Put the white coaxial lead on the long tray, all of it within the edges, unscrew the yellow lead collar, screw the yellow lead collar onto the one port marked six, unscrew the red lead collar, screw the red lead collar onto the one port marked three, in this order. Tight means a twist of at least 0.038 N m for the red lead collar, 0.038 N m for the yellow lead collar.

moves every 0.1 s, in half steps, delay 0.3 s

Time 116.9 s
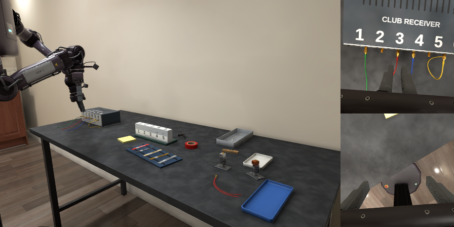C513 R390539529500600500536500407110e347516455 L349573635517597519575500434014e282453623

L493484489
hold
hold
hold
hold
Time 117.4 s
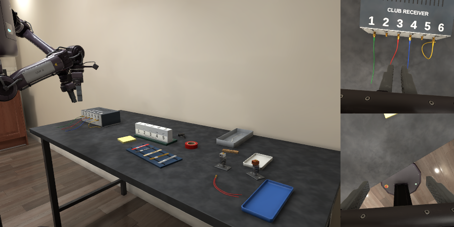C513 R390539529500600500536500407110e347516455 L341557627517597520575500434014e273440621

hold
L498498496
hold
hold
hold
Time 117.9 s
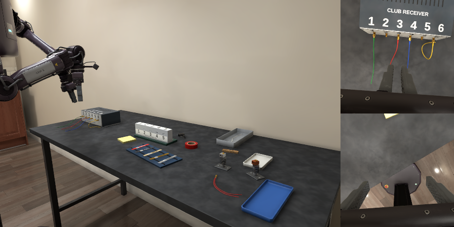C513 R390539529500600500536500407110e347516455 L341557627517597519575500434014e273440621

hold
hold
hold
hold
hold
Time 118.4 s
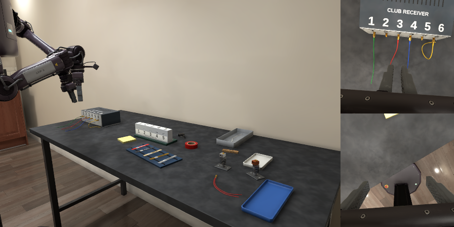C513 R390539529500600500536500407110e347516455 L341558627517597519575500434014e273440621

hold
hold
hold
hold
hold
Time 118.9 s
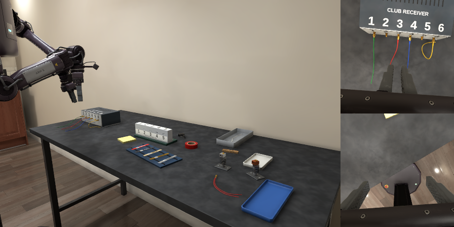C513 R390539529500600500536500407110e347516455 L341558627517597519575500434014e273440621

done
